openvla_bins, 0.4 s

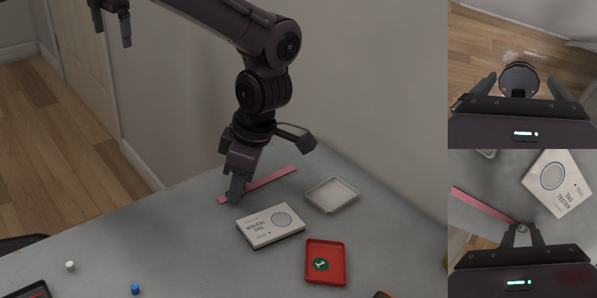R 23 70 837, -17 76 63, -28 57 -77, 31. L -270 -278 1169, 0 80 60, 69 43 -58, 110. Camera 575, 0 -80 -60

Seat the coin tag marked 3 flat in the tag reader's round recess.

128 130 129 129 128 128 65 128 128 128 128 128 128 255
